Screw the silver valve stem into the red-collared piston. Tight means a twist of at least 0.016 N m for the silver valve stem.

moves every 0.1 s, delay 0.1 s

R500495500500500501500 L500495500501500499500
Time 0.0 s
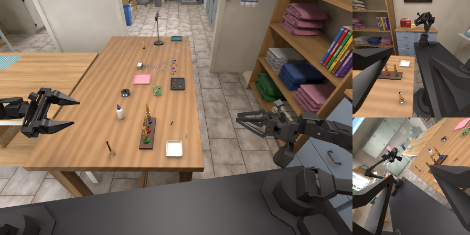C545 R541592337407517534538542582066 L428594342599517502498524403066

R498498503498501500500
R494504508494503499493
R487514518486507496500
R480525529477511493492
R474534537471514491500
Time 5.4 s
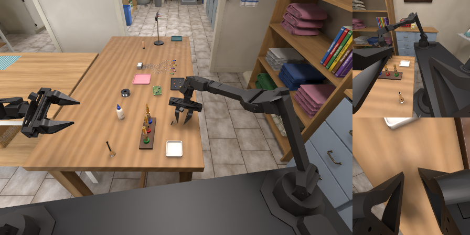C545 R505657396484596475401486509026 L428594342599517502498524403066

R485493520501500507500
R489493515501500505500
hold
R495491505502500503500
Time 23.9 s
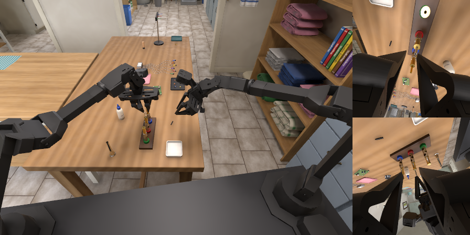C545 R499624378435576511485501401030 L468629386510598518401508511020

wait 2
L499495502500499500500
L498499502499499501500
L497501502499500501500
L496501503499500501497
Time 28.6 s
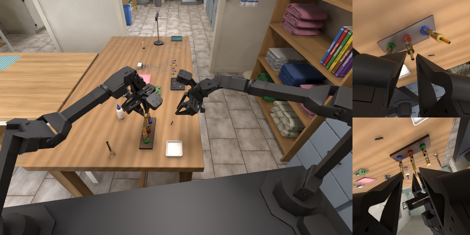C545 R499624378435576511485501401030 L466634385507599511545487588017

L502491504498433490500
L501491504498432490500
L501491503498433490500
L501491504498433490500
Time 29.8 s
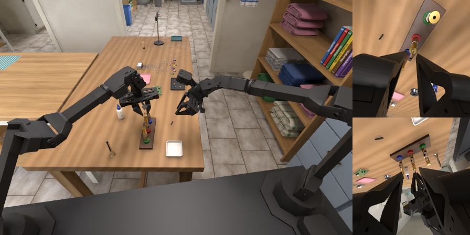C545 R499624378435576511485501401030 L466634386505599513406509467017

L499491499497433491500
L499491499497433491500
L500491499497433491500
L500492500498433490500
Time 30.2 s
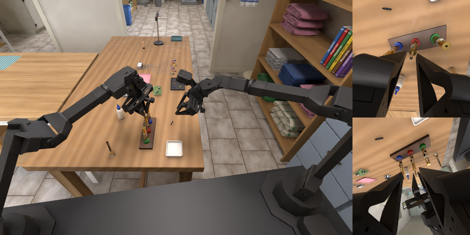C545 R499624378435576511485501401030 L465634386504599512460512409017

L501492499498433490500
L501492499498437490500
L501490499499455493500
L501488500501481496482
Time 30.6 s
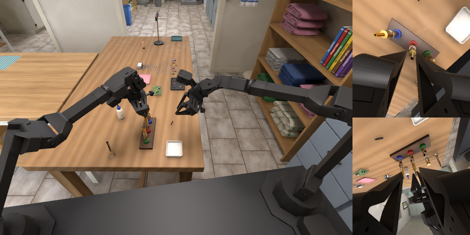C545 R499624378435576511485501401030 L465635385504599511547508412017

L501487501503515500500
L501487501504543503500
L500487503505560505500
L500487504506566506500
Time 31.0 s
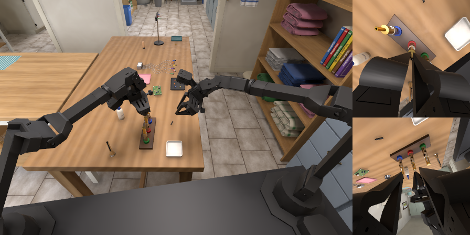C545 R499624378435576511485501401030 L465635385504599510537508407003

L501487504506567506500
L501487504507567506500
L501488504507567506500
L502488504507568506500
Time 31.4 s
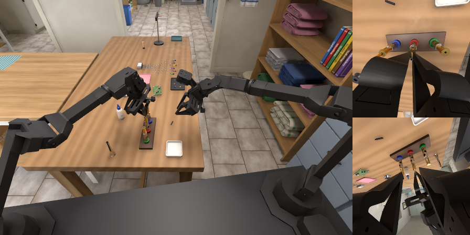C545 R499624378435576511485501401030 L465635386504599511449511415004

L502488503507568506500
L503488503507568506500
L503488502507567506500
L503488501507567506500
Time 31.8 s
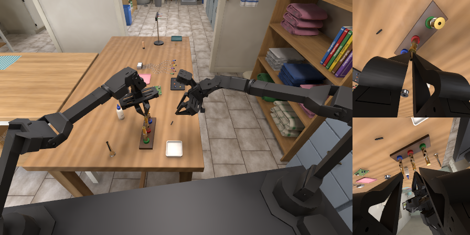C545 R499624378435576511485501401030 L466635386505599512402507480004

L503488501507567506500
L503487500506567506500
L502487500506567506500
L502488500506567506500
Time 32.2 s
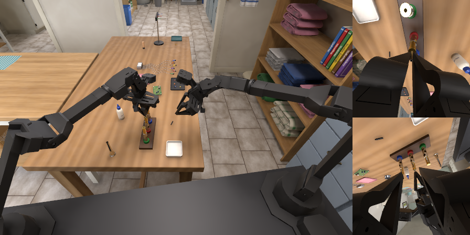C545 R499624378435576511485501401030 L467635386505599512419497558003

L501488500506567506500
L501488500506567506500
L500488500506567506500
L499488500507568506500
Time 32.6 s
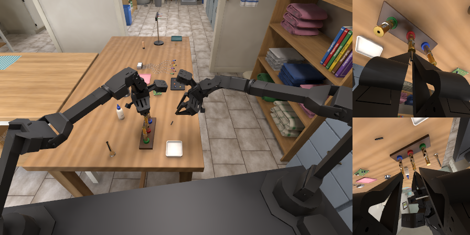C545 R499624378435576511485501401030 L467635385506599511487490599004

L499488500507568506500
L499488500507568506500
L499487501506567506500
L499487501506567506500
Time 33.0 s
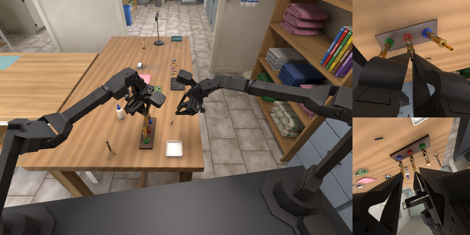C545 R499624378435576511485501401030 L467635385506599510564488576004

L499487502506567506500
L499487502507567506500
L499487502507567506500
L499487502506563505500
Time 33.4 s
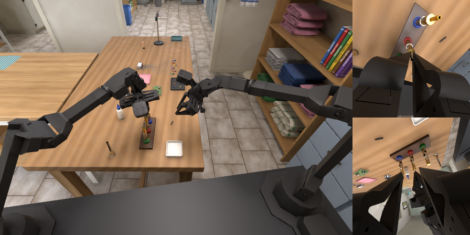C545 R499624378435576511485501401030 L466635385505599509600495504004

L500487502505545503500
hold
hold
hold
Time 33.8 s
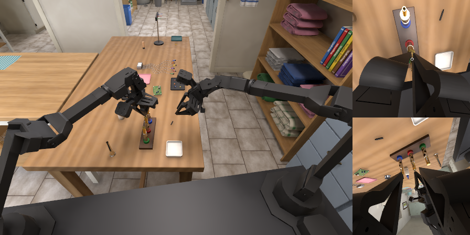C545 R499624378435576511485501401030 L466635385504599509590500457003

L501487501501478495514
L502487501500455492500
L502487501499437490500
L503487501498434490500
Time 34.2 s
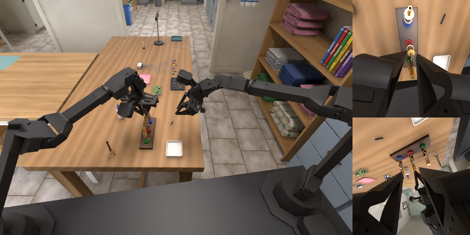C545 R499624378435576511485501401030 L466635385505599510599496487017

L502486501498433490500
L502486501498433490500
L503486502499433490500
L503486502499433489500
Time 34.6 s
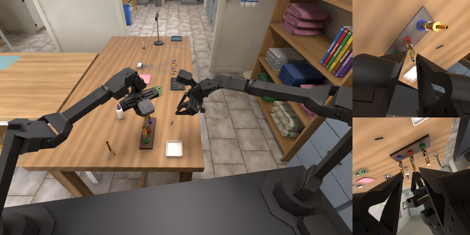C545 R499624378435576511485501401030 L466635385505599510577490563017

L503486503499433489500
L503486503499433489500
L501486502498433490500
L501486503498433490500
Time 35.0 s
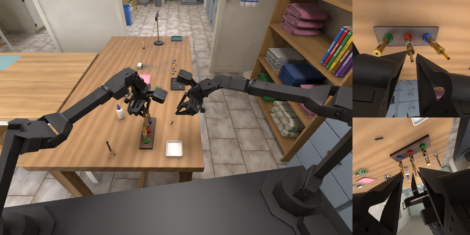C545 R499624378435576511485501401030 L467635385506599511516488598017

L500486503499433490500
L500487503499432490500
L500488503498432490500
L500488502498433490500
